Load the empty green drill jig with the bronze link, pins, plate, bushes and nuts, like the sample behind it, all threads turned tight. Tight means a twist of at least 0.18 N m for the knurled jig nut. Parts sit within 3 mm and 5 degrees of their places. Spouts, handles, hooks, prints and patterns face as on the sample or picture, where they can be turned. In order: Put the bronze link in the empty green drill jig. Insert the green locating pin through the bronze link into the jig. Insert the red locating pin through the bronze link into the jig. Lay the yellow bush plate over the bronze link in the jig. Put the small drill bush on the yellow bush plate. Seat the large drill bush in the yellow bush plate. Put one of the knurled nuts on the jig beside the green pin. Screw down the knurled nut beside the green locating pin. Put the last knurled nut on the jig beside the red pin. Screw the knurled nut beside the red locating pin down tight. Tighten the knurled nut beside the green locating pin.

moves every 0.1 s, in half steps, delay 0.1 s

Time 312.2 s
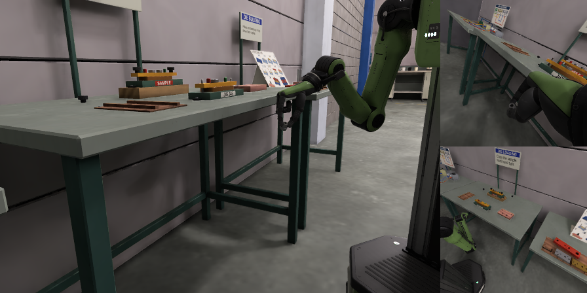C514 R547537475477595481404475492003t515534624i516559626m507545563r490543555e631541520

R500460500e500458500
R500458500e500458500
R500458500t501510497i502487496e500458500
R500458500e502458502
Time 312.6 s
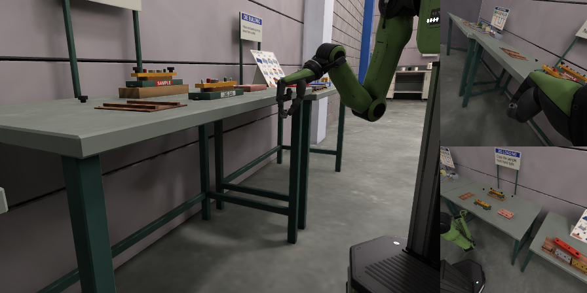C514 R547526475477595481404475492003t515534624i516559626m507545563r490543555e631530520

R500464500e506458504
R500476500e508466504
hold
hold
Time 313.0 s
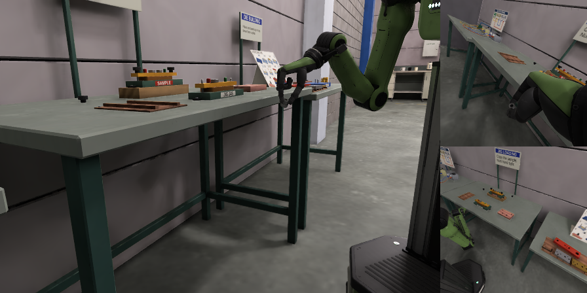C514 R547520475477595481404475491003t515533624i516558626m507545563r490543555e632523521

hold
hold
hold
R496488504502500502500
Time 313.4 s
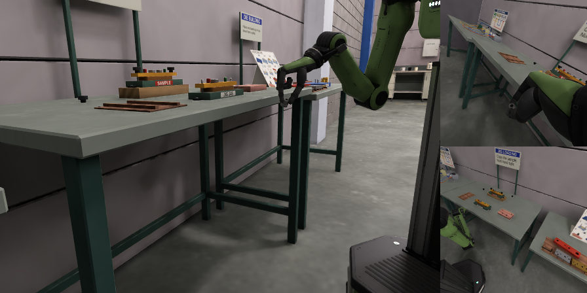C514 R547520475477595481404475491003t515533624i516558626m507545563r490543555e632523521

R488476509506498504500
R479458517512498507500
R473448527518498509500
R474448539523498511500
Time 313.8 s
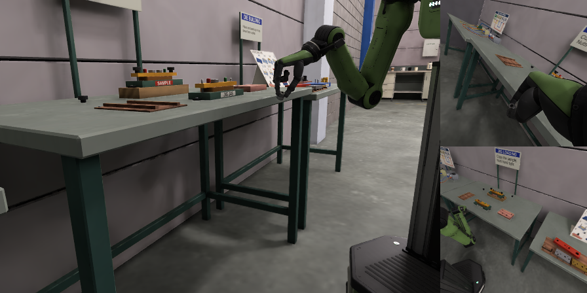C514 R544514478473595487405471489003t515533624i516558626m507545563r490543555e627522522

R478456549527498511500
R483468559530498509500
R487478567534498508500
R494488576536498506500
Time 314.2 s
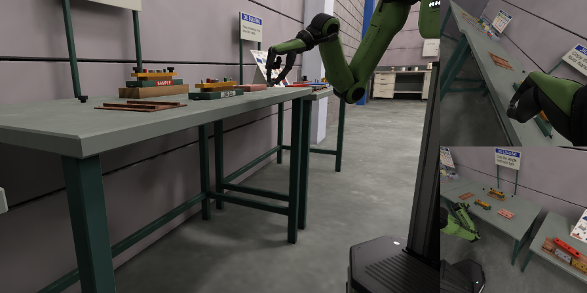C514 R539506490466594506407468481003t515533624i516558626m507545563r490543555e617517530

R498498582540498504500
R498504584542496502500
R496506584542496502500
R494506584542496500500
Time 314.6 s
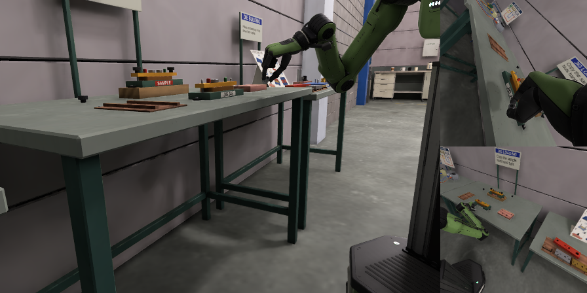C514 R538505511463586536409474468003t515533624i516558626m507545563r490543555e616505555

R494508584542496498500
R494510582542494496500
R492510578540494496500
R489510571534496494500
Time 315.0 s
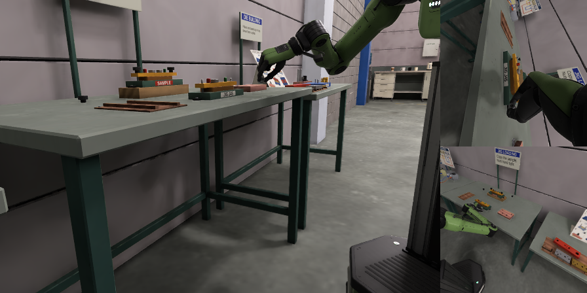C514 R537507528462573557410486459003t515533624i516558626m507545563r490543555e616492569

R491514559528496495500
R492518544520496495500
R494520534514496495500
R497524524508498496500
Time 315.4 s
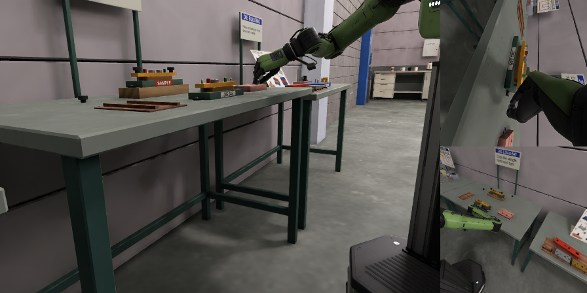C514 R535510540463563568411497454003t515533624i516558626m507545563r490543555e616476579

R499528514502500496500
R500528506496500496500
R500524500
R500512498498500498500
